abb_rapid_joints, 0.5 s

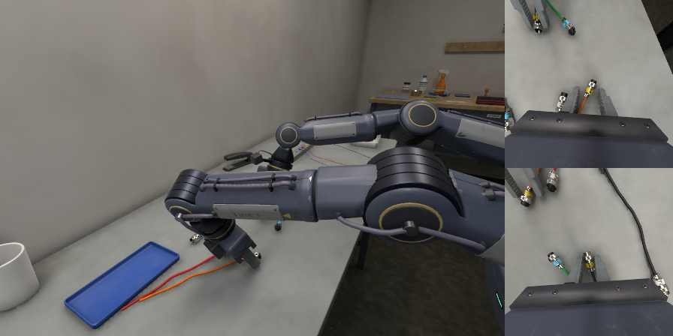R joints -14 82 19 25 -20 68 -52, 694 72 865, 12 38 -92, 95 -30 0, 20. L joints 11 71 -6 26 12 95 57, 637 245 865, -18 -47 -86, -93 36 0, 35. Torso joints 484. Camera 380 627 1275, 49 -78 -40, -85 -53 -2
T_ROB_R: MoveAbsJ [-13.6,81.6,19.0,24.8,-19.9,67.6,-51.8], vmax, fine, tool0;
T_ROB_R: g_MoveTo 20.3;
T_ROB_L: MoveAbsJ [10.7,71.1,-6.1,25.6,11.5,95.5,57.3], vmax, fine, tool0;
T_ROB_L: g_MoveTo 35.4;
Set_torso [484.1];

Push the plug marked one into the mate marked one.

T_ROB_R: MoveAbsJ [-13.7,81.1,18.8,25.4,-20.1,67.6,-51.4], vmax, fine, tool0;
T_ROB_R: g_MoveTo 0.1;
T_ROB_L: MoveAbsJ [10.6,70.6,-6.0,26.5,11.5,95.1,57.2], vmax, fine, tool0;
T_ROB_L: g_MoveTo 0.4;
